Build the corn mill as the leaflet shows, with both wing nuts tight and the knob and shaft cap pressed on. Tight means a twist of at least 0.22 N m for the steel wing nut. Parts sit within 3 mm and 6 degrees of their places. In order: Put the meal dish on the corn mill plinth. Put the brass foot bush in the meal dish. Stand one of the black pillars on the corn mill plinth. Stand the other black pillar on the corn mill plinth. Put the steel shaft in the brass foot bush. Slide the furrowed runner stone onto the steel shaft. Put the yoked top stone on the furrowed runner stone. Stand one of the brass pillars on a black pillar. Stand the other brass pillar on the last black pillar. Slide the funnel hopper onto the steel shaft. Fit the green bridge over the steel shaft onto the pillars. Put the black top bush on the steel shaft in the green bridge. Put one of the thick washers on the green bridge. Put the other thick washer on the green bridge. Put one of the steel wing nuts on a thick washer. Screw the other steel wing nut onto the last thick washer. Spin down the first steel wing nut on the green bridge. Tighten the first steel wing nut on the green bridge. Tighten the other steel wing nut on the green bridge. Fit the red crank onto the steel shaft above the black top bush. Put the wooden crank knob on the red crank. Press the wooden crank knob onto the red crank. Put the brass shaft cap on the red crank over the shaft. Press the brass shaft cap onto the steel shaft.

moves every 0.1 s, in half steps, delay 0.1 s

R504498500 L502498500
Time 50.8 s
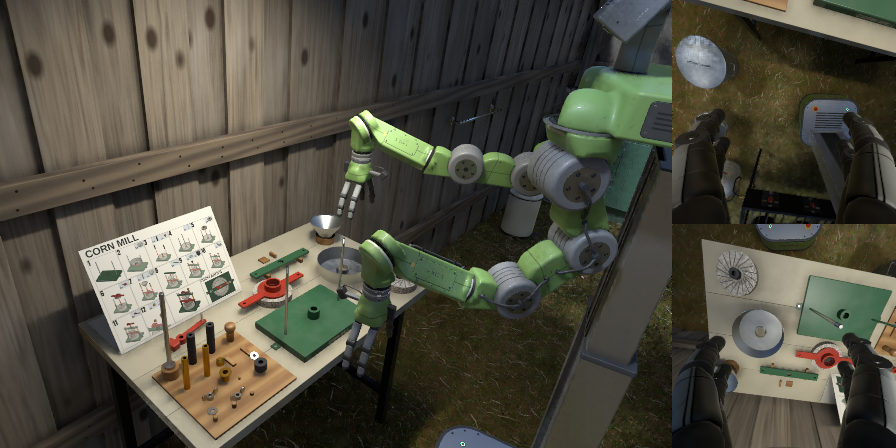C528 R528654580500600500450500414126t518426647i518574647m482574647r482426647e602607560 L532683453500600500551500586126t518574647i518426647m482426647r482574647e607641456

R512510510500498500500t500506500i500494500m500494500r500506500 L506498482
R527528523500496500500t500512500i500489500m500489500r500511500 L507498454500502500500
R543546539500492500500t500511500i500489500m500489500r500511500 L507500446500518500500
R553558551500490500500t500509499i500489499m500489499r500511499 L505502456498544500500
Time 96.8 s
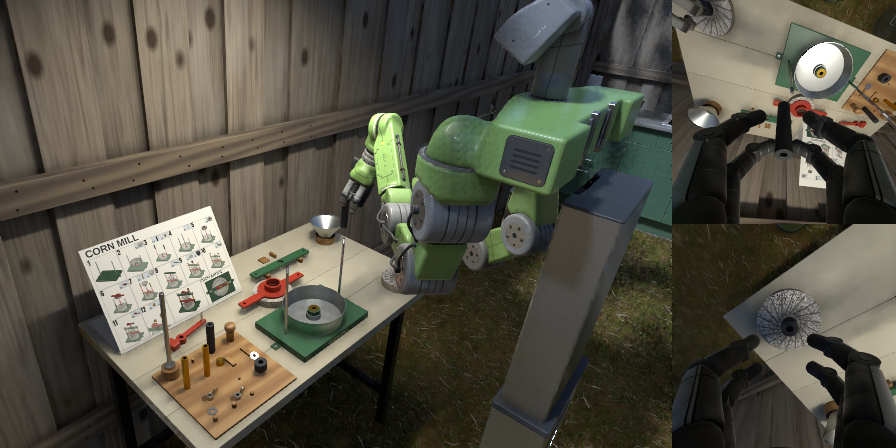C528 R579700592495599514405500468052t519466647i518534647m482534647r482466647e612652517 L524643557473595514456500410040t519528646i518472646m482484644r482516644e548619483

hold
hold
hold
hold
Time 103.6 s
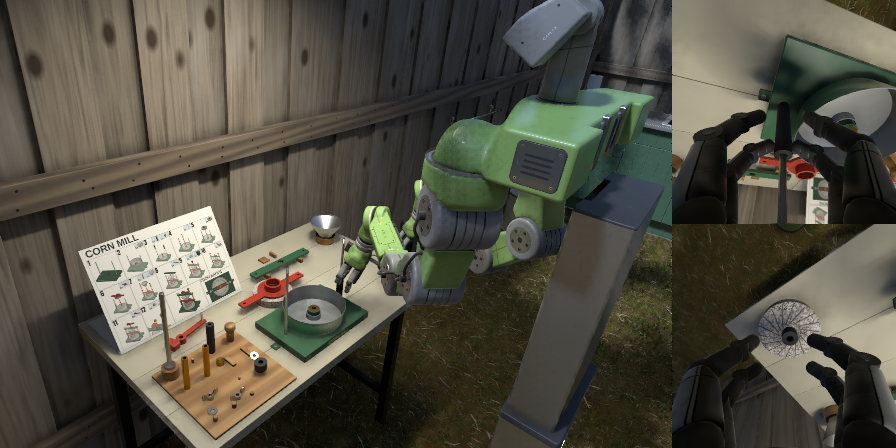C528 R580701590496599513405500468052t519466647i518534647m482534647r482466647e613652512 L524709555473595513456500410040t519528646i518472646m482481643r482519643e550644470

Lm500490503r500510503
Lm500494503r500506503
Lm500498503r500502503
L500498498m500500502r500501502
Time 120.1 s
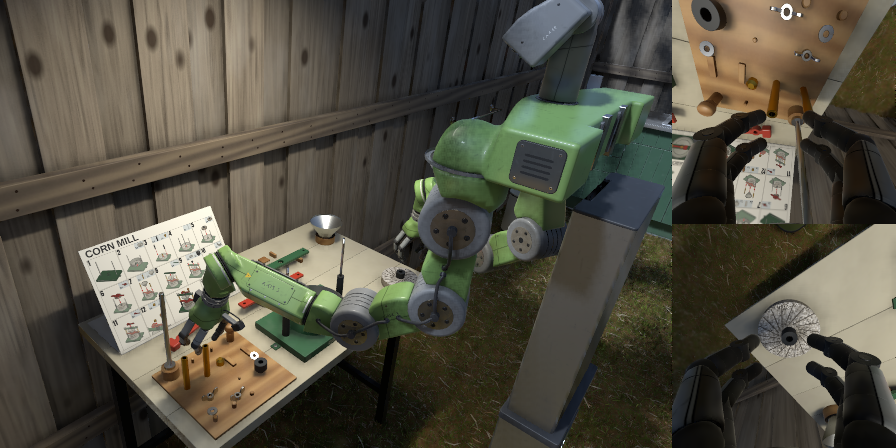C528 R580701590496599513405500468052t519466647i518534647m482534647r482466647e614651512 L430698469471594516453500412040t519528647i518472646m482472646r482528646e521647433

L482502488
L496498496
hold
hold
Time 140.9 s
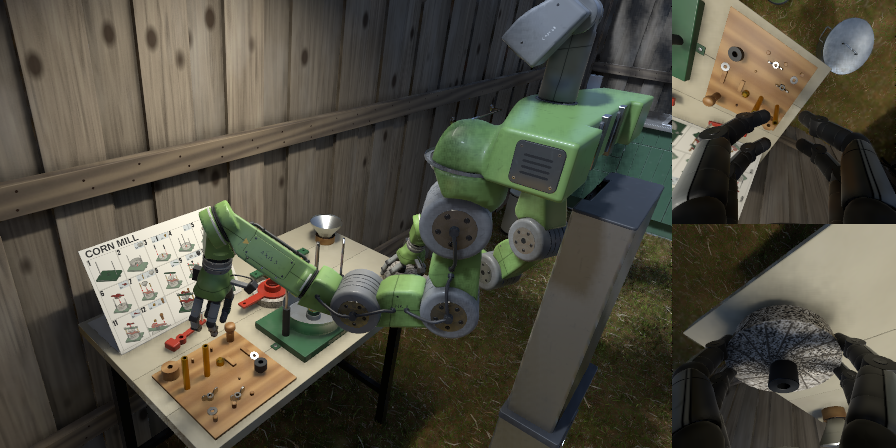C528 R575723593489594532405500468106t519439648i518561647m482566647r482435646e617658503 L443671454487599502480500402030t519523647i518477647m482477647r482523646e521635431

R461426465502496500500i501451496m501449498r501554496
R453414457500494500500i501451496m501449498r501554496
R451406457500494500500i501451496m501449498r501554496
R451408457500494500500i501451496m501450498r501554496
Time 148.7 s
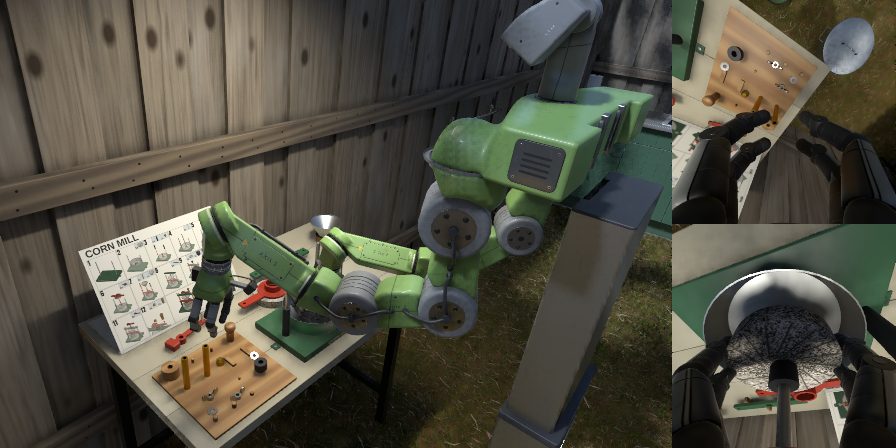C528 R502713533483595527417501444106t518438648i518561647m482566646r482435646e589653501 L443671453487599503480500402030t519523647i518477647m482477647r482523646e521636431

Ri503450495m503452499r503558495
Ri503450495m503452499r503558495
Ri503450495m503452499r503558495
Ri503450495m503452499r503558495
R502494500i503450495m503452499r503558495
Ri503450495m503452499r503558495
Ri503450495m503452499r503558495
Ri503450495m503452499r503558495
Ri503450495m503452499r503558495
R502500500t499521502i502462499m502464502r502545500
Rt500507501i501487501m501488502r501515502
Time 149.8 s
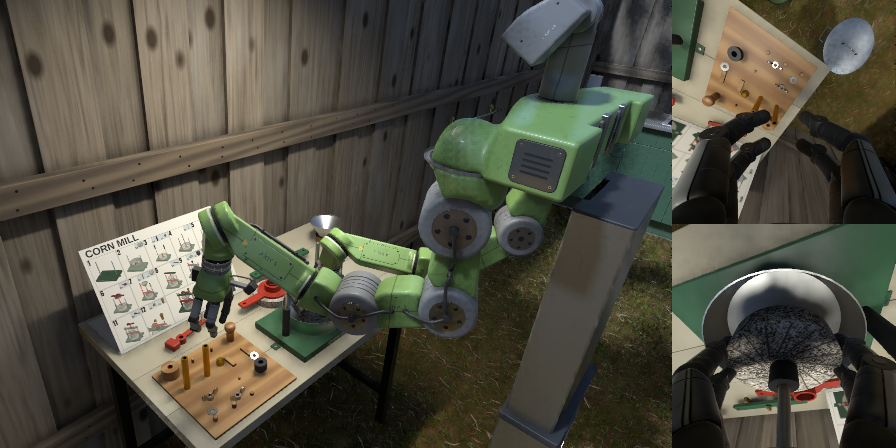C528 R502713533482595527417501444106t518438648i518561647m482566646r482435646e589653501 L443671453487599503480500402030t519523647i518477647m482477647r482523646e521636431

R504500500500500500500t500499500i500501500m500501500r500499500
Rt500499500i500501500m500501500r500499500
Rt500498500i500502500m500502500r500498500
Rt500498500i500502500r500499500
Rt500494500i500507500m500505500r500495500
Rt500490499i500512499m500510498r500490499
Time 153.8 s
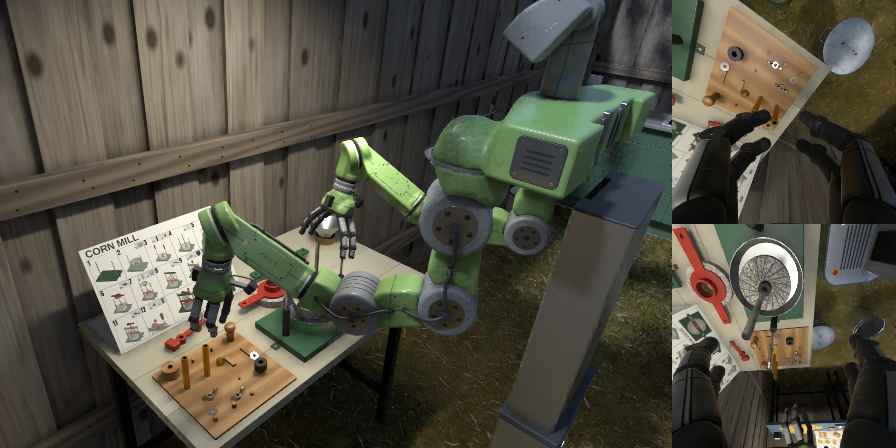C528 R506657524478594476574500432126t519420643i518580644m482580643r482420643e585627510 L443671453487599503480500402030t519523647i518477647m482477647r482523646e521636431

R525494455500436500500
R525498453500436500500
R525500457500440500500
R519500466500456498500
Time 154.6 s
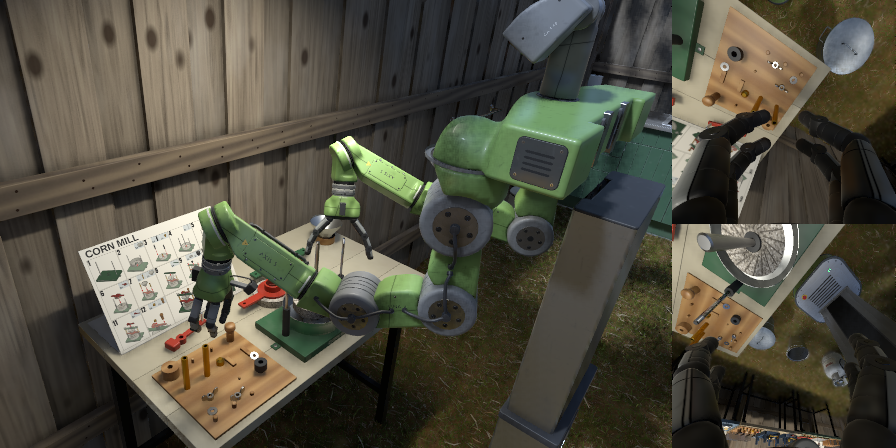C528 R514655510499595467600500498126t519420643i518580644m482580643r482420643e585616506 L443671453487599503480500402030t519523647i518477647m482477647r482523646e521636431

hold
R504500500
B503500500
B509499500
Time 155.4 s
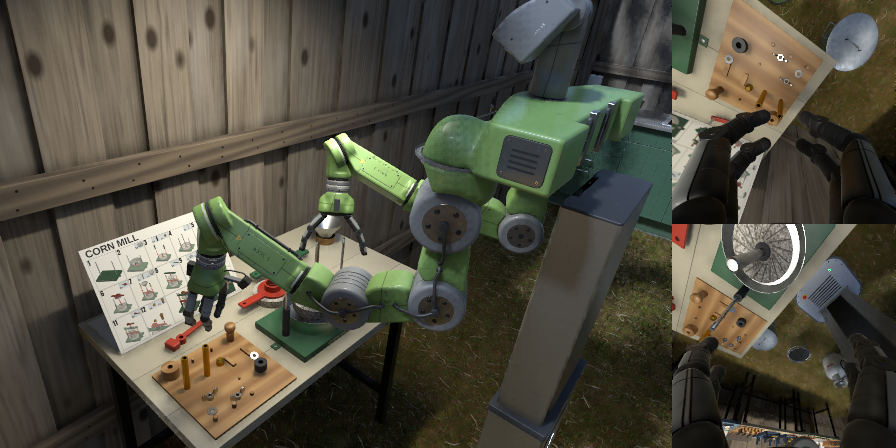C528 R509655515499595468600500498126t519420643i518580644m482580643r482420643e580616512 L438671459486599503480500402030t519523647i518477647m482477647r482523646e516636436

B542494499
B546494499
B550493500
B553493500
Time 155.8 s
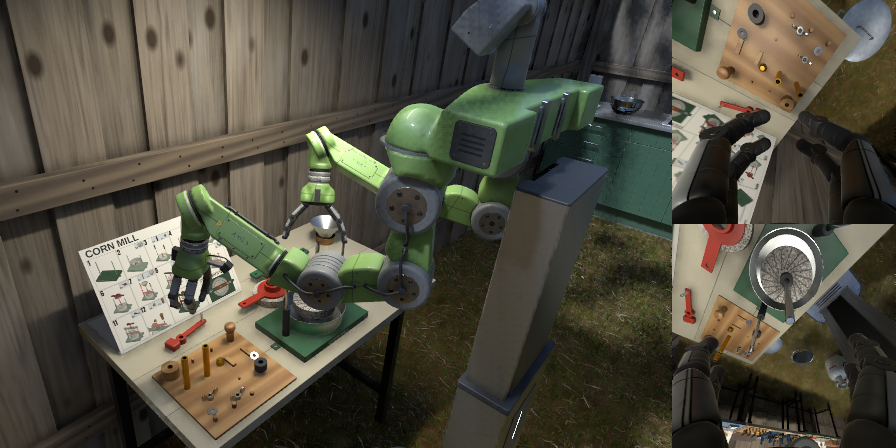C528 R496655530499594467600500497126t519420643i518580644m482580643r482420643e569616525 L425671474486599503480500402030t519523647i518477647m482477647r482523646e505636449

B555493500
B555493500
B555493500
B554493499
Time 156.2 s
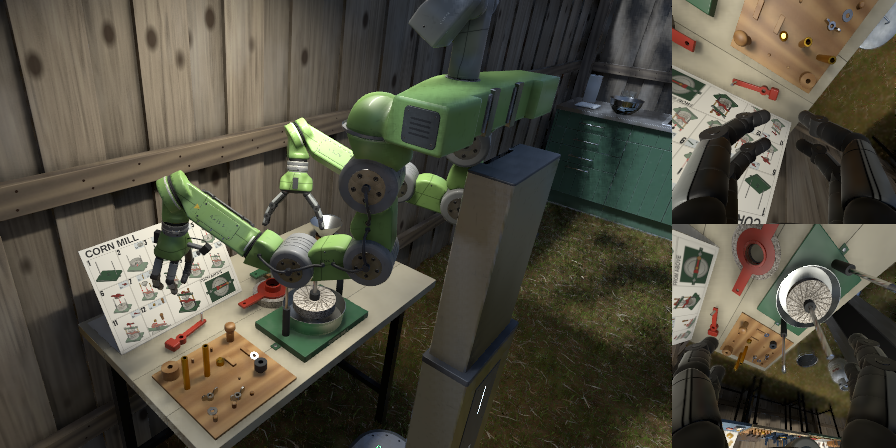C528 R480656548499594467600500497126t519420643i518580644m482580643r482420643e553616543 L409672492487599503480500402030t519523647i518477647m482477647r482523646e489636467

B552493499
B549493500
B545494500
B541495500
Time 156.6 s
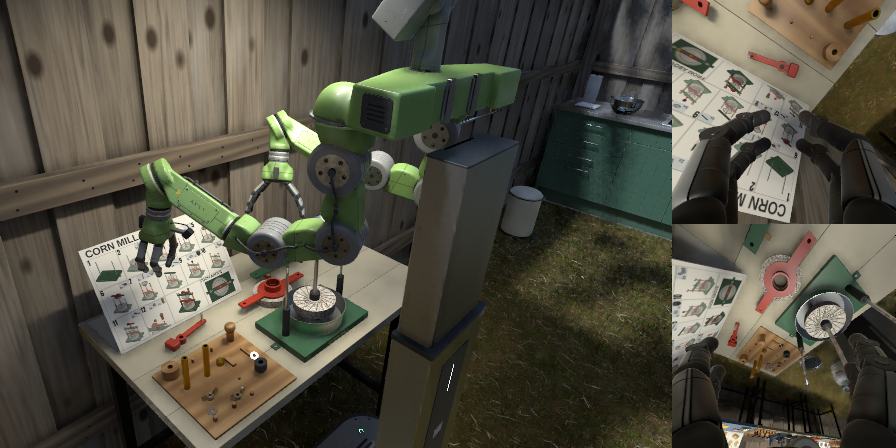C528 R466656565499594467600500497126t519420643i518580644m482580643r482420643e539616560 L395671509487599503480500402030t519523647i518477647m482477647r482523646e474636484

B535496500
B529496500
B523497499
B515498500
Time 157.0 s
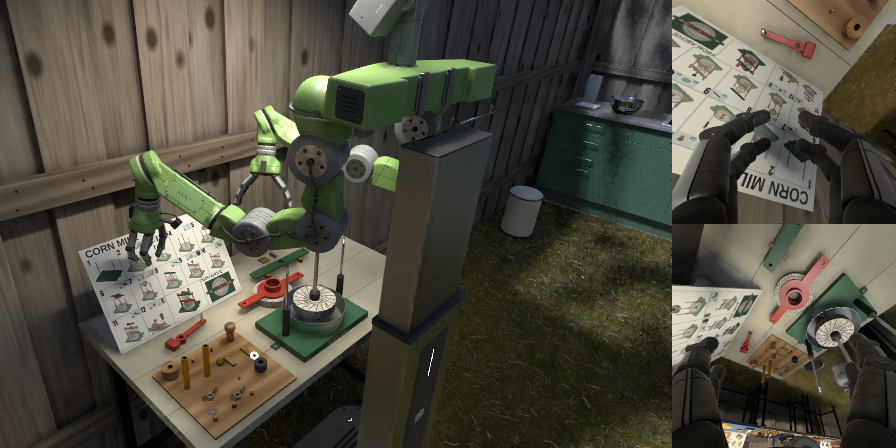C528 R456656576499594467600500497126t519420643i518580644m482580643r482420643e528616572 L385672520487599503480500402030t519523647i518477647m482477647r482523646e464636496

B508499500
hold
hold
hold
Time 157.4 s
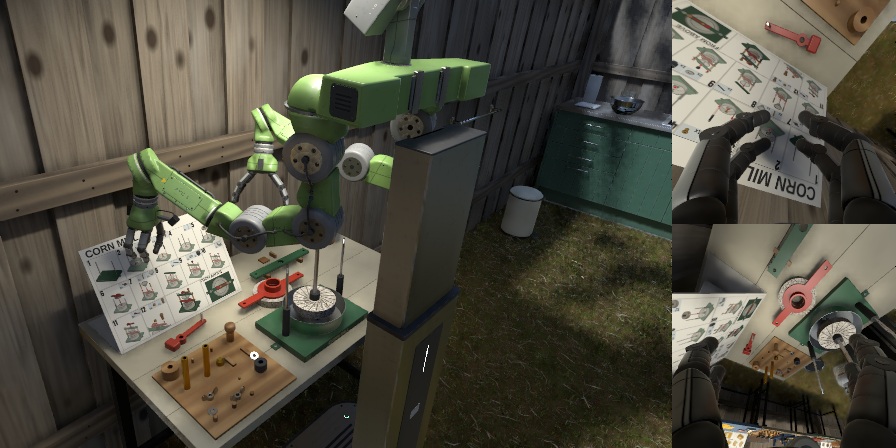C528 R454655578499594467600500497126t519420643i518580644m482580643r482420643e526616575 L383671522486599503480500402030t519523647i518477647m482477647r482523646e461636499

hold
hold
R510526506
R524552507
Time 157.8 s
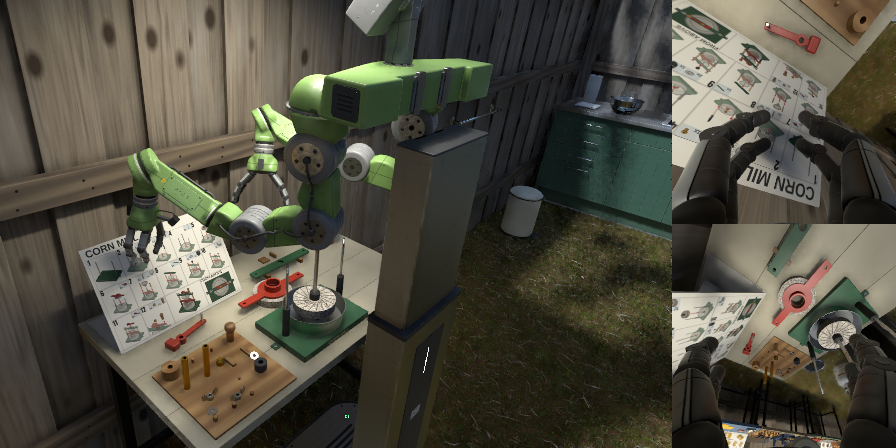C528 R454656578499595467600500497126t519420643i518580644m482580643r482420643e525616575 L383671522486599503480500402030t519523647i518477647m482477647r482523646e461636499

R536574509
R540584509
R538594507
R534598503
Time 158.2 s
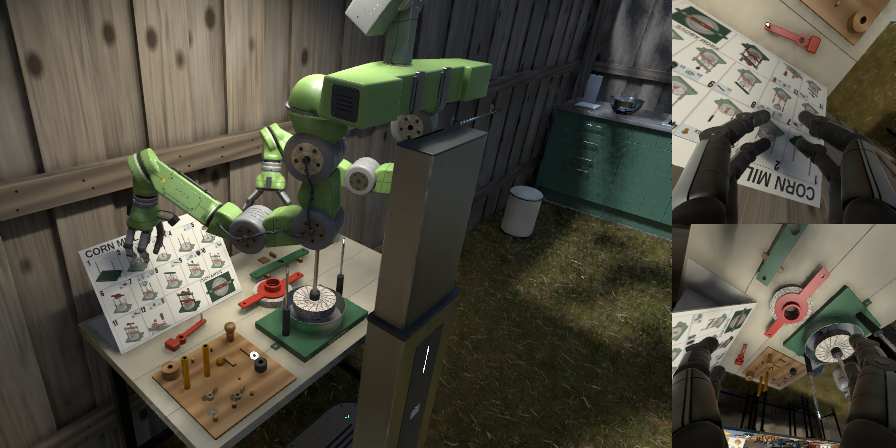C528 R461673580499594467600500497126t519420643i518580644m482580643r482420643e531627574 L383671522486599503480500402030t519523647i518477647m482477647r482523646e461636499

R526598495
R518598486500500500500
R509596476
R503594468
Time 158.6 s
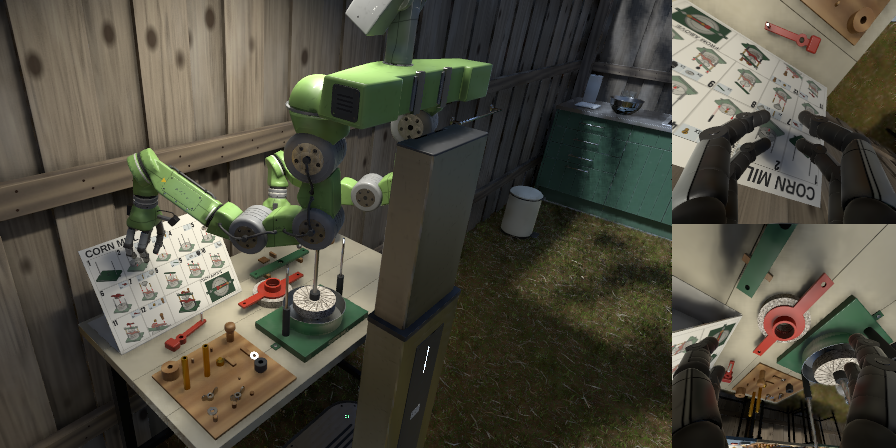C528 R465694579500594467600499497126t519420643i518580644m482580643r482420643e537639572 L383671522486599503480500402030t519523647i518477647m482477647r482523646e461636499

R499592464
R497586464
R499566472
R500542482
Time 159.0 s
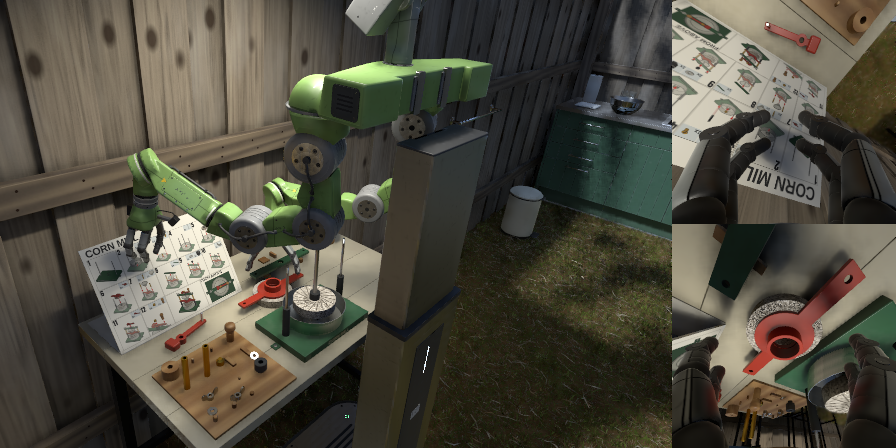C528 R465714571500594467600499498126t519420643i518580644m482580643r482420643e539647570 L383671522486599503480500402030t519523647i518477647m482477647r482523646e461636499

R500520490
hold
R502498500
hold
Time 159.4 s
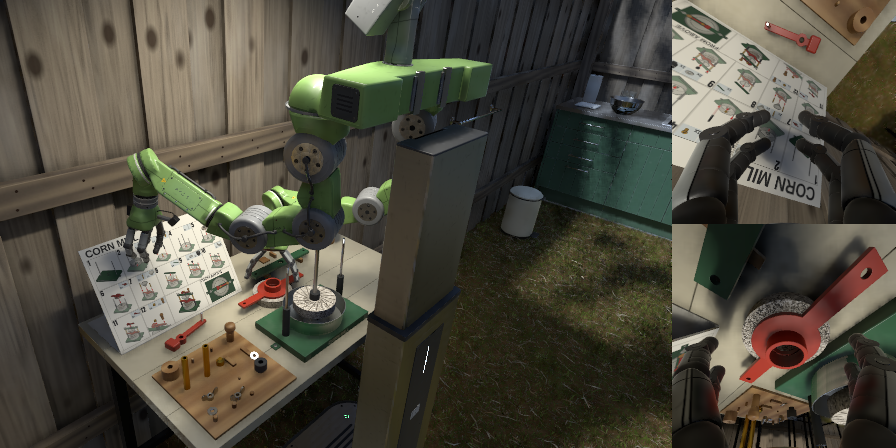C528 R465718570500594467600499497126t519420643i518580644m482580643r482420643e539649569 L383671522486599503480500402030t519523647i518477647m482477647r482523646e461636499

hold
R502498500498500500500
R502502500
R504518498
R506536494
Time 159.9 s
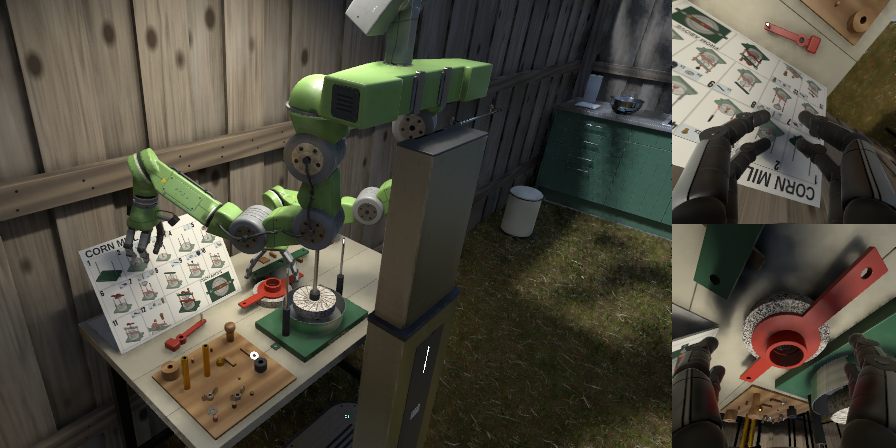C528 R465718570500594466600499497126t519420643i518580644m482580643r482420643e539649569 L383671522486599503480500402030t519523647i518477647m482477647r482523646e461636499

R508542494
R506538496500500502500e500518500 Le498498500
R502530498
R502522500
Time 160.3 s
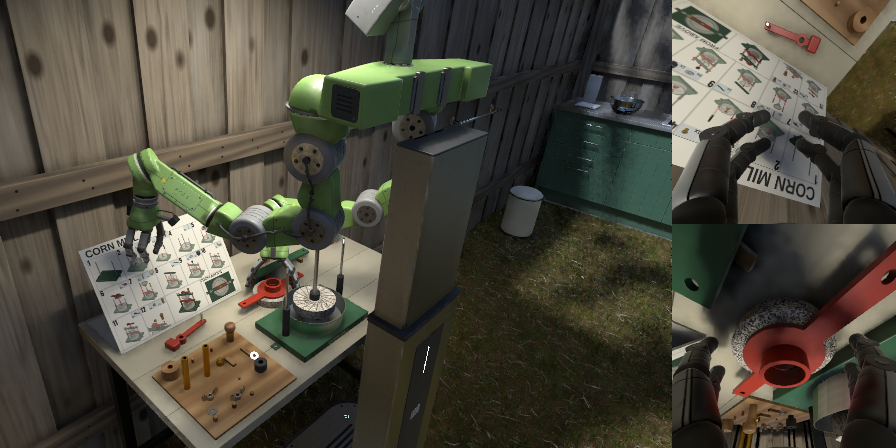C528 R465726569500594466600499497126t519420643i518580644m482580643r482420643e538651569 L383671522486599503480500402030t519523647i518477647m482477647r482523646e461636499

R502512500
hold
hold
hold
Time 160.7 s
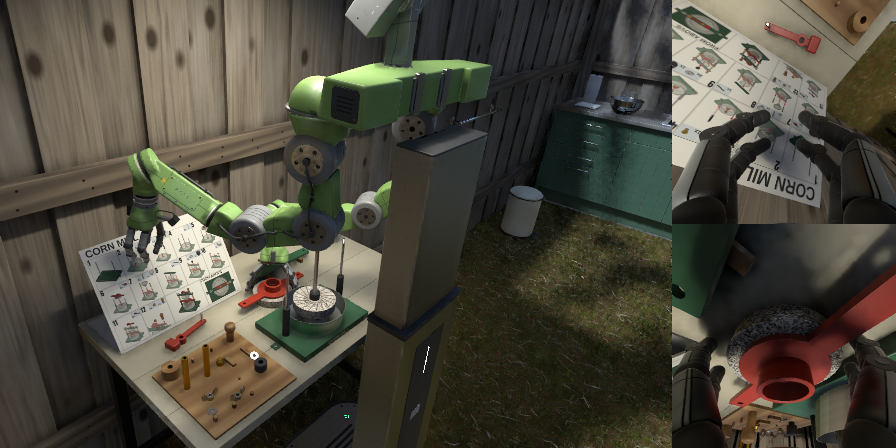C528 R465730568499594466600500497126t519420643i518580644m482580643r482420643e538652569 L383671522486599503480500402030t519523647i518477647m482477647r482523646e461636499

Rt500506503i500494503m500493503r500503502
Rt500511503i500488503m500487503r500509504
Rt500511503i500488503m500487503r500510504
Rt500508501i500490501m500490501r500509502
Rt500503500i500490500m500490500r500510501
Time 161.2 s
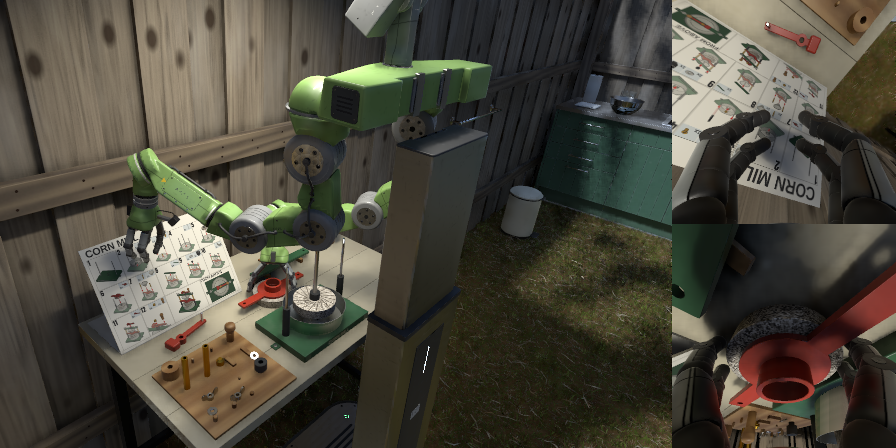C528 R465730568499594466600500497124t519430646i518570647m482569646r482427646e538652569 L383671522486599503480500402030t519523647i518477647m482477647r482523646e461636499

Ri500489500m500501500r500503500
Rt500504500i500496500m500501501r500500501
Rt500509500i500502500m500501501e504514498
Rt500510500i500502500e504514500
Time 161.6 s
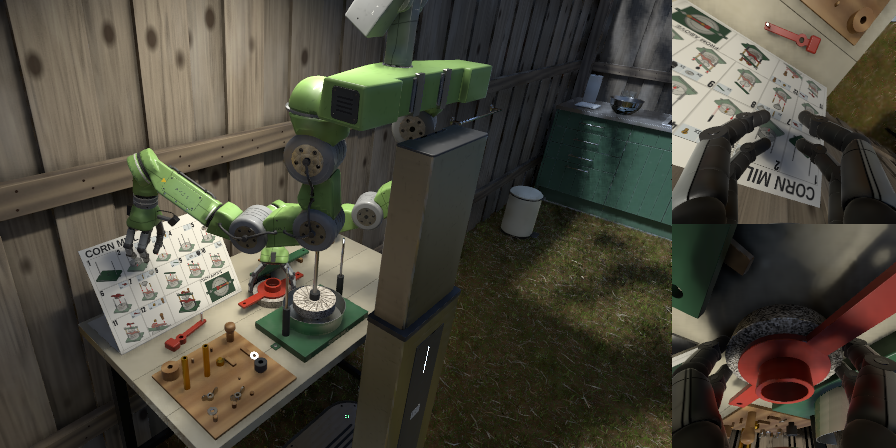C528 R465730568499594466600500497112t519434647i518562646m482569646r482429645e538653569 L383671522486599503480500402030t519523647i518477647m482477647r482523646e461636499

Rt500500501i500492501m500493502r500509502
R504500500t500509503i500474502m500474504r500526504
Rt500522503i500457499m500455502r500544503
Rt500530501i500451496m500449499r500552501
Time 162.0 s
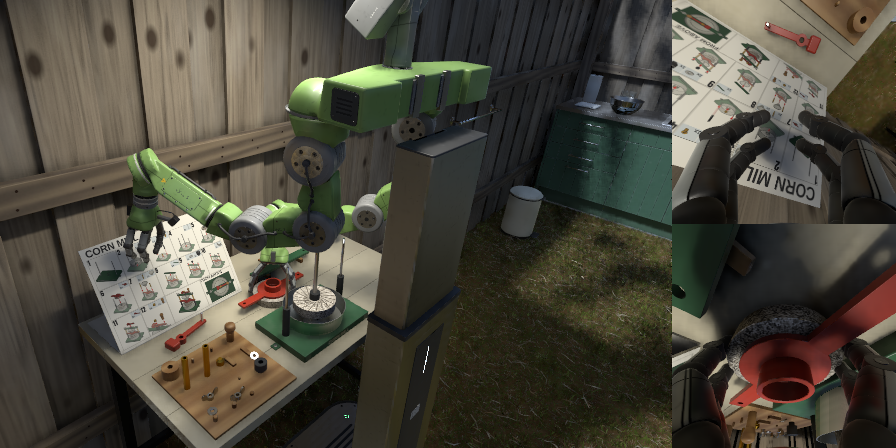C528 R465730568499594466600500497106t519439648i518561646m482567647r482431647e539654569 L383671522487599503480500402030t519523647i518477647m482477647r482523646e461637499

R502496500
R502484500500502500500r500552500
R500472500m500452499
R498462500r500553500
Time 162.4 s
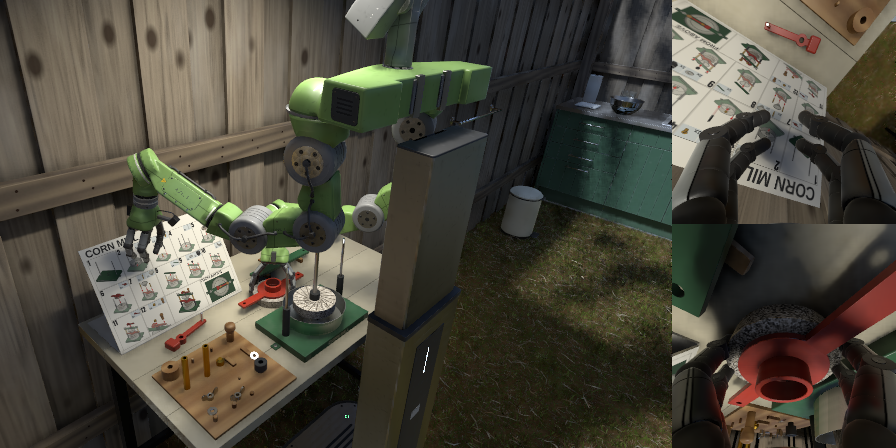C528 R466729568499594467600500497103t520440648i518559647m482565647r482431647e539654569 L383671522487599503480500402030t519523647i518477647m482477647r482523646e461637499

R498462500
R502468500
hold
hold
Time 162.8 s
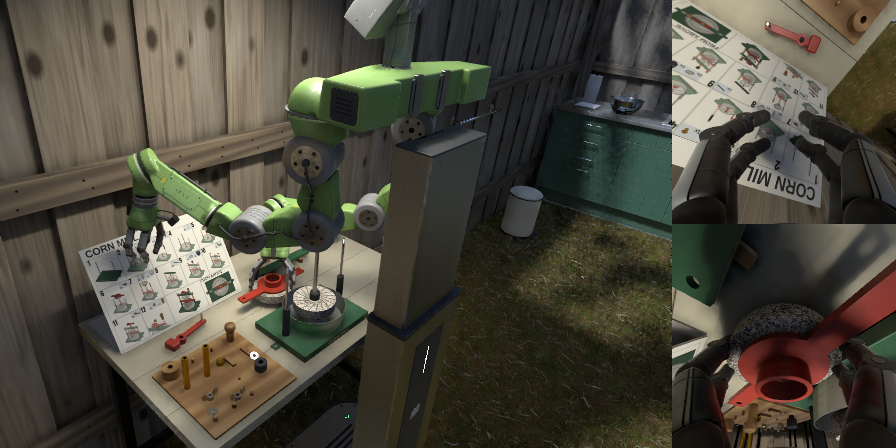C528 R465724568499594467600500497103t520440648i518559647m482565647r482431647e540653569 L383671522486599503480500402030t519523647i518477647m482477647r482523646e461637499

hold
hold
hold
R506466516e498482504
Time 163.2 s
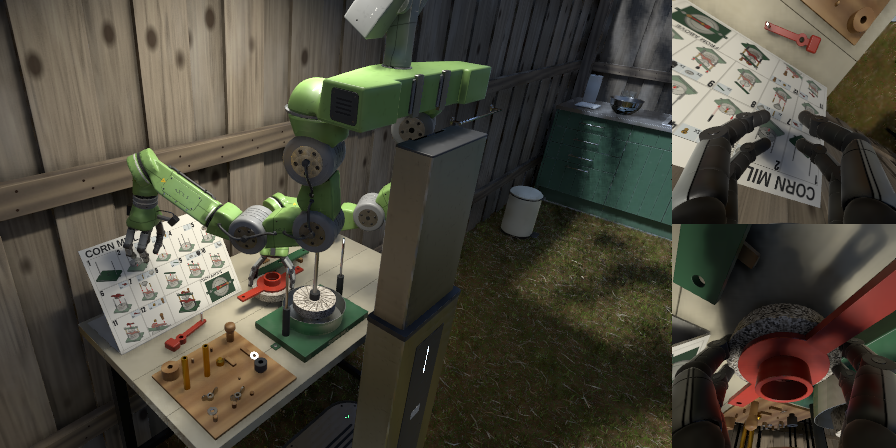C528 R465723568499594467600500497103t520440648i518559647m482565647r482431647e540653569 L383671522487599503480500402030t519523647i518477647m482477647r482523646e461637499

R513438534e500478508
R513416548e500474512
R513410554
R499398556
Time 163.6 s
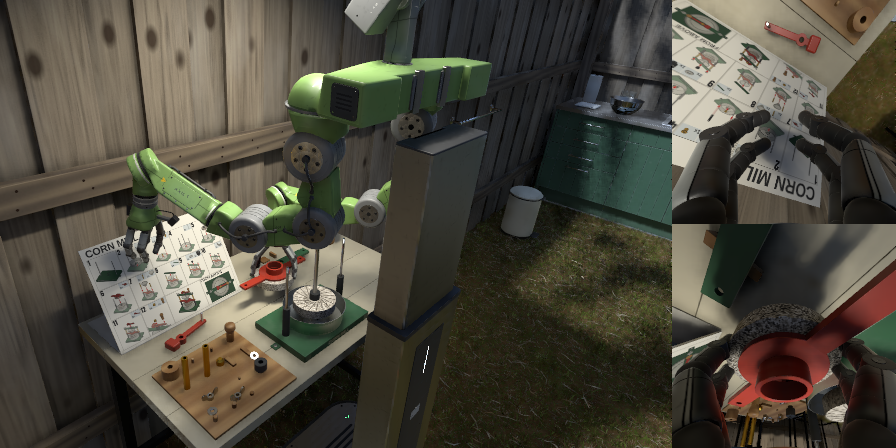C528 R467714574499594467600500497103t520440648i518559647m482565647r482431647e541650570 L383671522487599503480500402030t519523647i518477647m482477647r482523646e461635499

R489398554
R475398551
R465400547
R457402543500498500500
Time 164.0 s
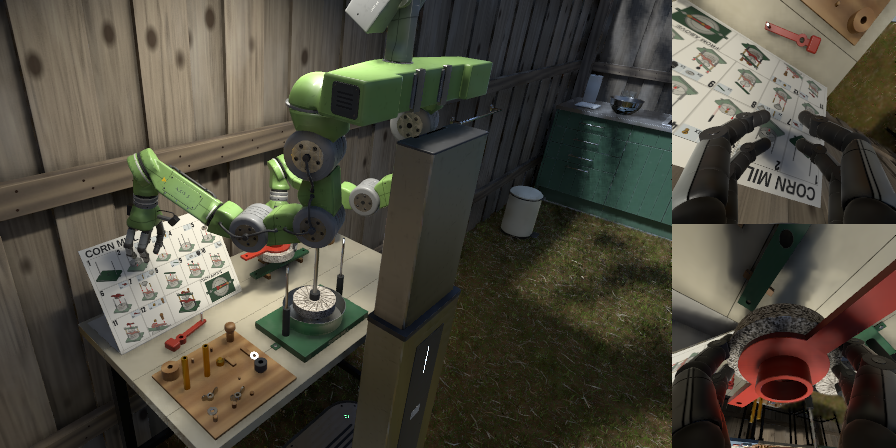C528 R464694586499594467600500497103t520440648i518559647m482565647r482431647e535642575 L383671522486599503480500402030t519523647i518477647m482477647r482523646e461635499

R455404543t498528500i501453496m501452499r501554500
R453402543
R453402543
R453404541
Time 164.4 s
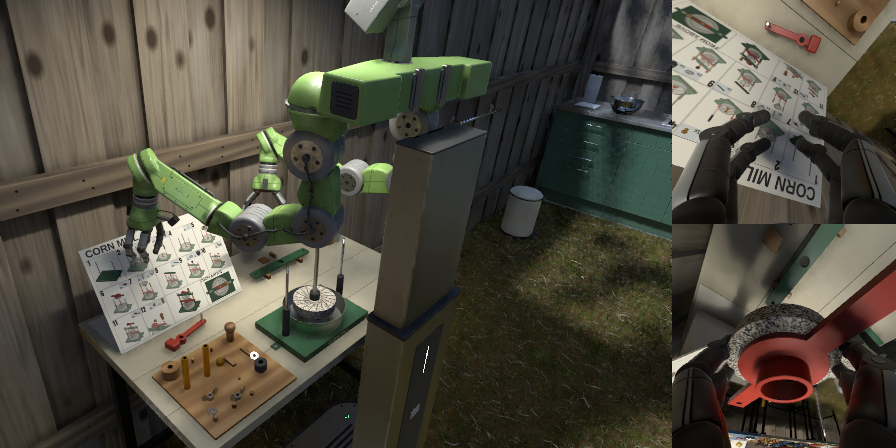C528 R454675595499594467600500498103t519440648i518559647m482565647r482431647e523629582 L383671522486599503480500402030t519523647i518477647m482477647r482523646e462635499

R455406541
R455406541
R459408539
R469424531
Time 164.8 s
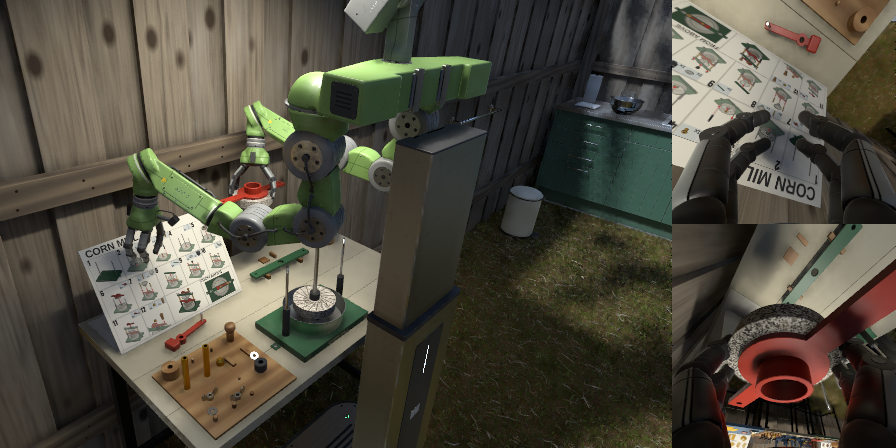C528 R443657604500594467600499498103t519440648i518559647m482565647r482431647e511613589 L383671522486599503480500402030t519523647i518477647m482477647r482523646e462635499

R480444520i501453496m501452499r501554500
R492468510i501453496m501452499r501554500e486472508 Le496502502
Ri501453496m501452499r501554500e492488504
Ri501453496m501452499r501555500
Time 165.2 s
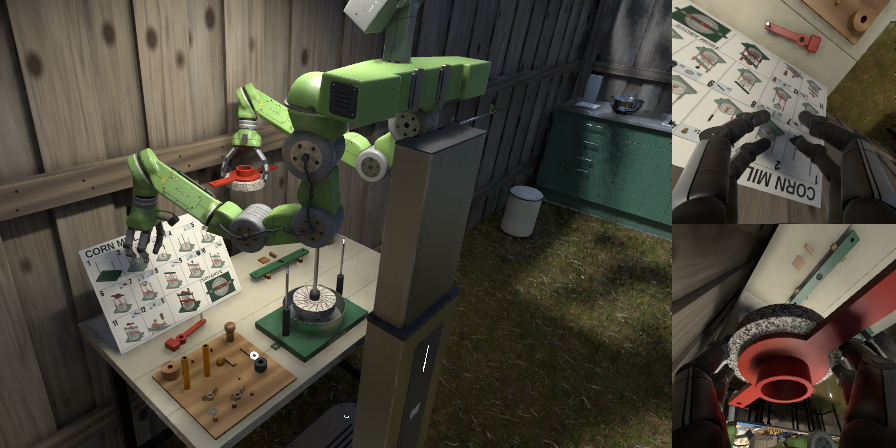C528 R437647609500594467600500498103t519440648i518559647m482565647r482431647e505603593 L383672522487599503480500402030t519523647i518477647m482477647r482523646e462636499

Ri501453496m501452499r501555500
Ri501453496m501452499r501555500
Ri501453496m501452499r501555500
Ri501453496m501452499r501555500 B498500500
Ri501453496m501452499r501555500 B491501500
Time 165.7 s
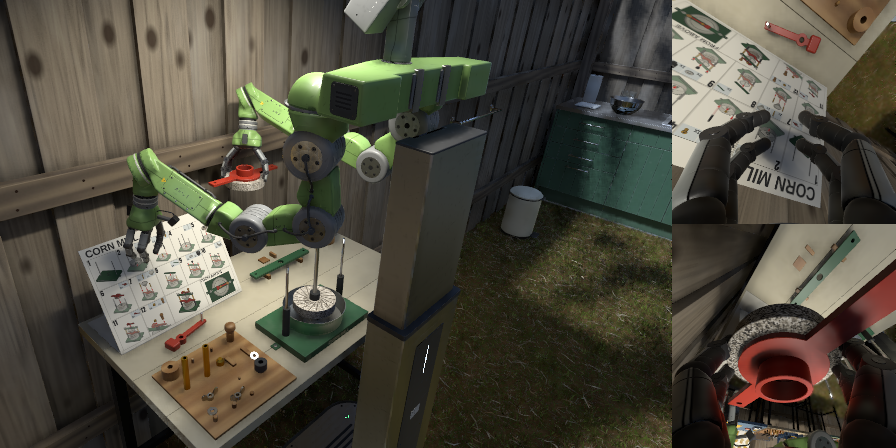C528 R437647609499594467600500498103t519440648i518559647m482565647r482431647e505603593 L383671522487599503480500402030t519523647i518477647m482477647r482523646e462636499

Ri501453496m502452499r501555500 B480503500
Ri501453496m502452499r502555500 B470504500
Ri501453496m502452499r502555500 B461505500
Ri502453496m502452499r502555500 B452506500
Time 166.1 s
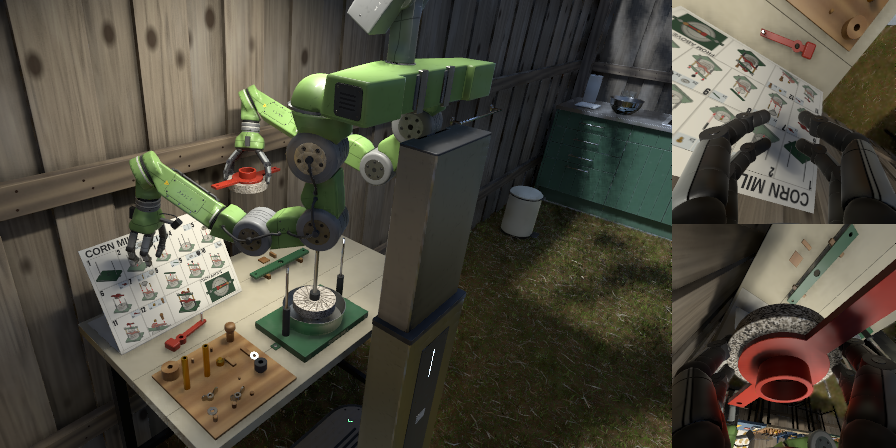C528 R441647605499594467600500497103t519440648i518559647m482565647r482431647e511603587 L387672518487599502480500402030t519523647i518477647m482477647r482523646e467636493

Ri502453496m502452499r502555500 B445507499
Ri502453496m502452499r502555500 B440508499
R504490502500500500500i502453496m502452499r502555500 B436509500
Ri502453496m502452499r502555500 B433509500
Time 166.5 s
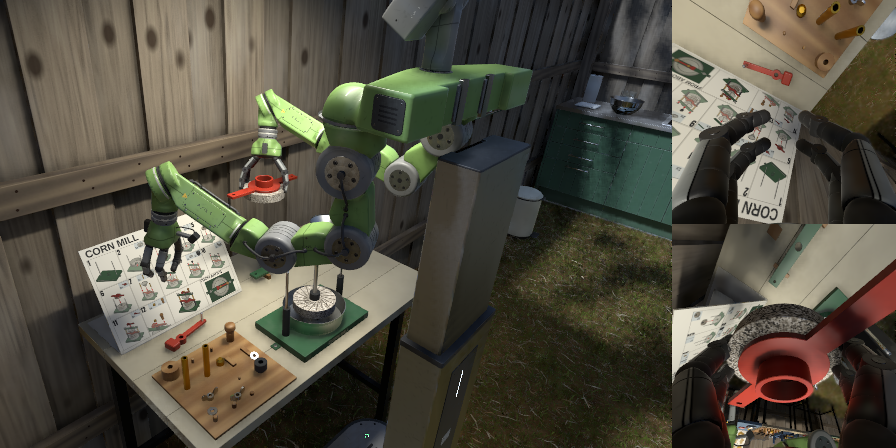C528 R458646586499594467600500497103t519440648i518559647m482565647r482431647e526603570 L403671499486599503479500402030t519523647i518477647m482477647r482523646e482636476

Ri502453496m502452499r502555500 B432508500
R506490498i502453495m502452499r502556499 B433508500
Rt498527500i502453495m502452499r502556499 B436509500
Ri502453495m502452499r502556499 B439508499
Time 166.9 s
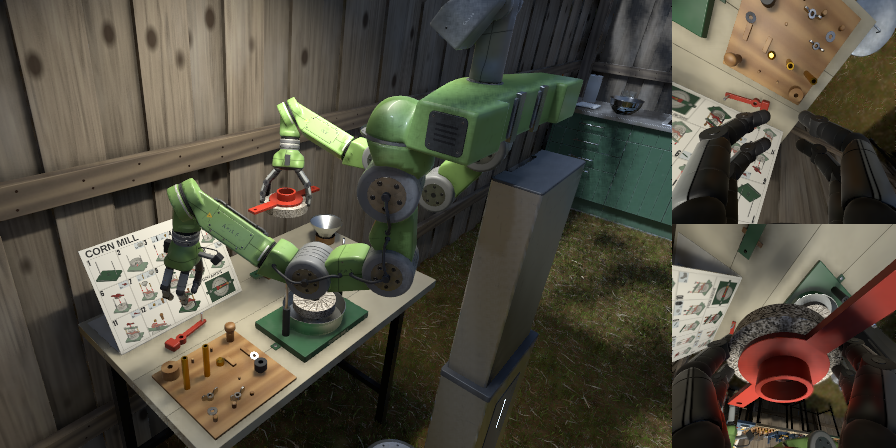C528 R477646564499595468600500497103t519440648i518559647m482565647r482431647e545603548 L423671477487599503479500402030t519523647i518477647m482477647r482523646e501636454

Ri502453495m502452499r502556499 B445507499
Ri502453495m502452499r502556499 B452506500
Ri502453495m502452499r502556499 B460505500
Ri502453495m502452499r502556499 B469504500
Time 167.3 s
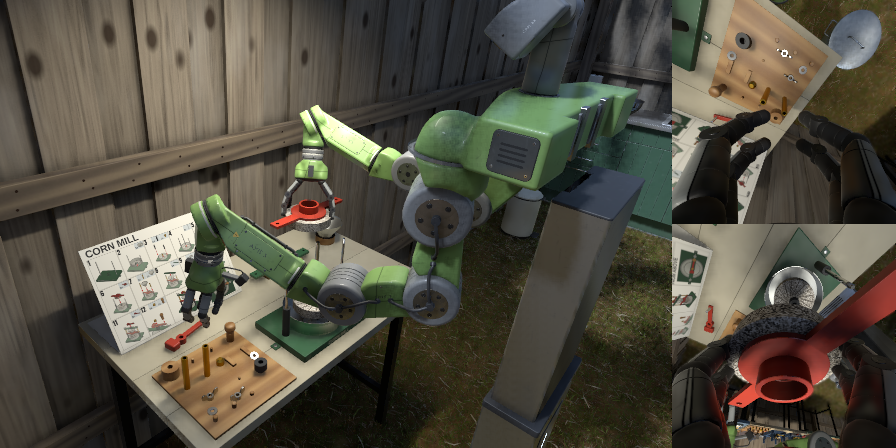C528 R494646545499595468600500497103t519440648i518559647m482565647r482431647e561603530 L439671459486599503479500402030t519523647i518477647m482477647r482523646e517636436

Ri502453495m502452499r502556499 B479503500
Ri502453495m502452499r502556499 B489502500
Ri502453495m502452499r502556499
Ri502453495m502452499r502556499
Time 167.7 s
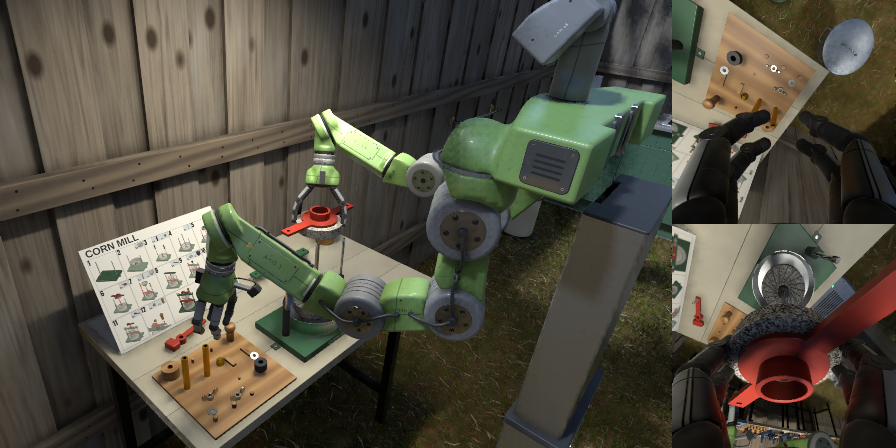C528 R500646538499595468600500497103t519440648i518559647m482565647r482431647e567603522 L445671451486599503479500402030t519523647i518477647m482477647r482523646e523636428

Ri502453495m502452499r502556499
Ri502453495m502452499r502556499
Ri502453495m502452499r502556499
Ri502453495m502452499r502556499
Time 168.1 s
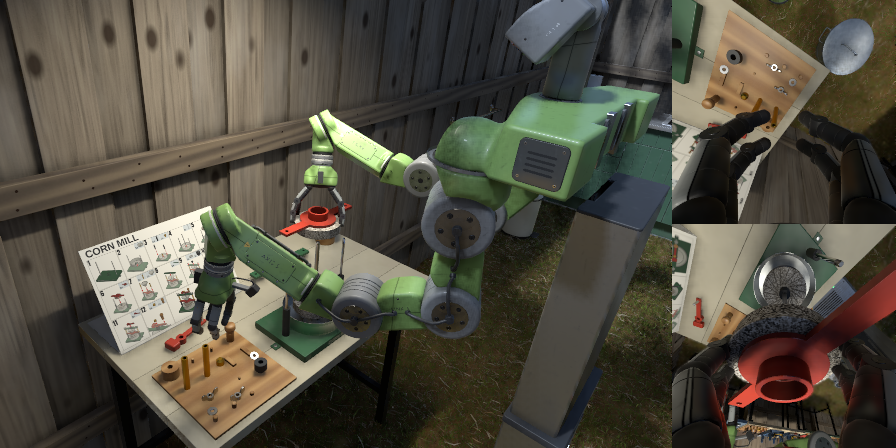C528 R499647539499595467600500497103t519440648i518559647m482565647r482431647e567603522 L444672452487599503479500402030t519523647i518477647m482477647r482523646e523636428

Ri502453495m502452499r502557499
Ri502453495m502452499r502557499
Ri502453495m502452499r502557499
Ri502453496m502452499r502557499
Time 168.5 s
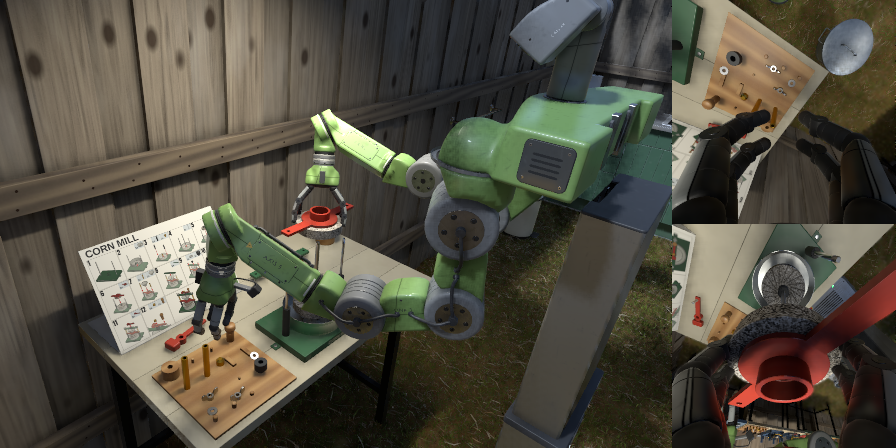C528 R500647538499595468600500497103t519440648i518559647m482565647r482431647e567603522 L445671451486599503479500402030t519523647i518477647m482477647r482523646e523636428

R506504500i502453496m502452499r502557499
R510526498i502453495m502452499r502557499
R510544498i502453495m502452499r502557499
R508550500i502453495m502452499r502557499
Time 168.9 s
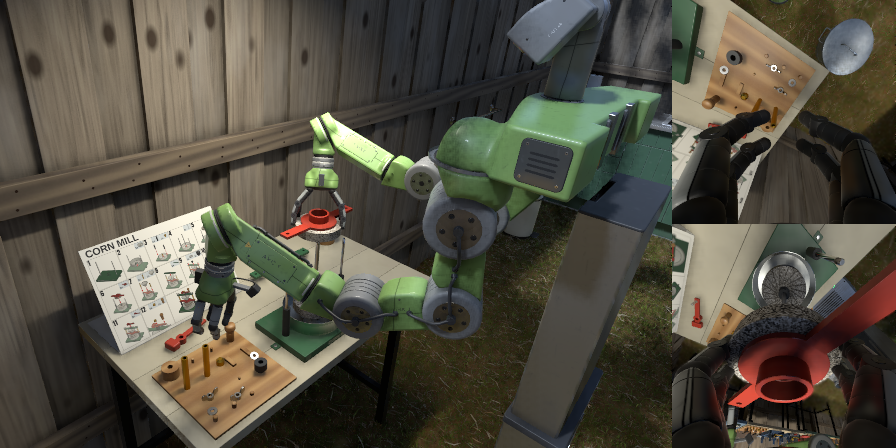C528 R500650538499595467600500497103t519440648i518559647m482565647r482431647e568606522 L445672452487599503479500402030t519523647i518477647m482477647r482523646e523636428

R506544500i502453496m502452499r502557499
R504534500i502453496m502452499r502557499
R504516500i502453495m502452499r502557499
Ri502453495m502452499r502557499
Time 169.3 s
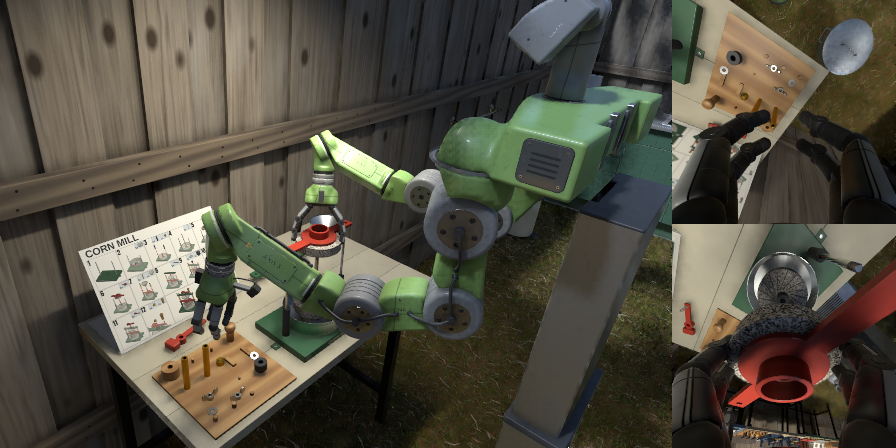C528 R500662538499595467600500497103t519440648i518559647m482565647r482431647e568614522 L445671452487599503479500402030t519523647i518477647m482477647r482523646e523636428

Ri502453495m502452499r502557499
Ri502453495m502452499r502557499
R504490500i502453495m502452499r502557499
Ri502453495m502452499r502558499
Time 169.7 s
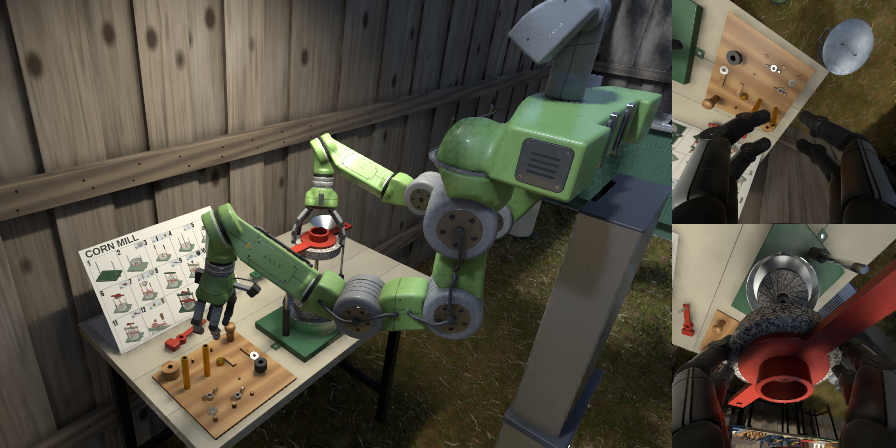C528 R500663538499595467600500497103t519440648i518559647m482565647r482431647e569615521 L445671451486599503479500402030t519523647i518477647m482477647r482523646e523636428

Ri502453495m502452499r502558499
Rt499526500i502453495m502452499r502558499
Ri502452495m502452499r502558499
Ri502452495m502452499r502558499
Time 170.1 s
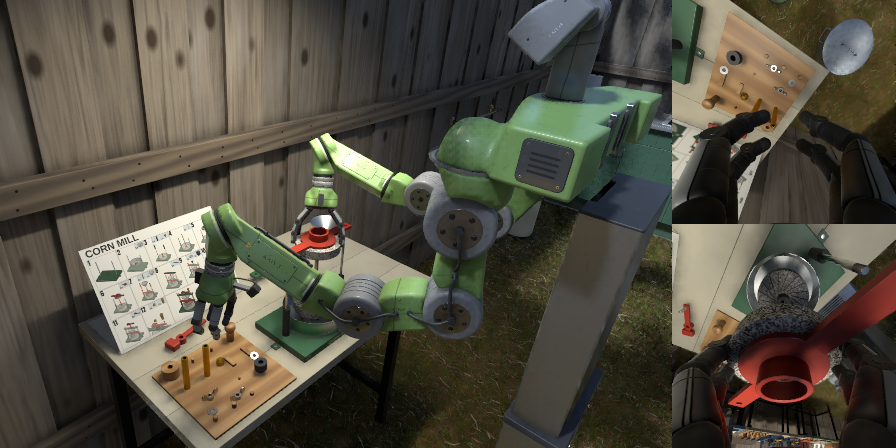C528 R500663538499595467600500497103t519440648i518559647m482565647r482431647e568615522 L445671452487599503479500402030t519523647i518477647m482477647r482523646e523636428

Rt498526500i502452495m502452499r502558499
Ri502452495m502453499r502558499
Ri502452495m502453499r502558499
R506488500i502452495m502452499r502558499
Ri502452495m502452499r502558499
Ri502452496m502453499r502558499
Ri502452496m502453499r502558499
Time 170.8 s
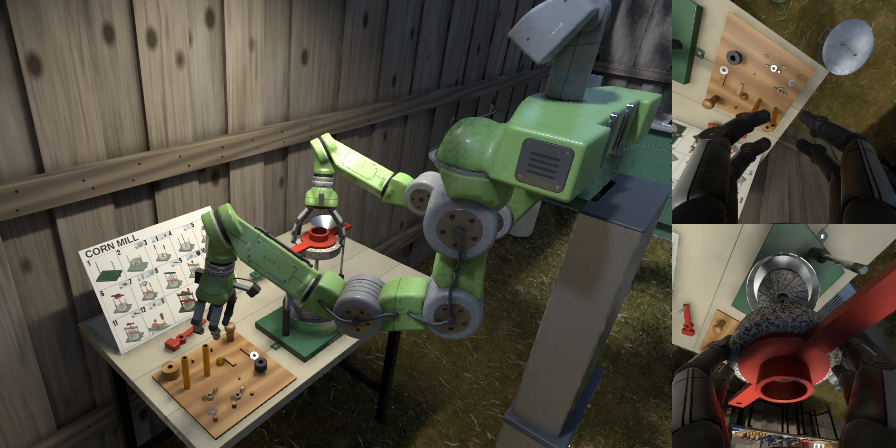C528 R500663538499595467600500497103t519440648i518559647m482565647r482431647e569615521 L445671451487599503479500402030t519523647i518477647m482477647r482523646e523636428

Ri502452495m502453499r502558499
R504494500i502452495m502452499r502558499
R502506500i502452495m502452499r502558499
R500518500i502452495m502453499r502558499
R502520500498498500500i502452496m502453499r502558499
R502514500i502452495m502453499r502559498
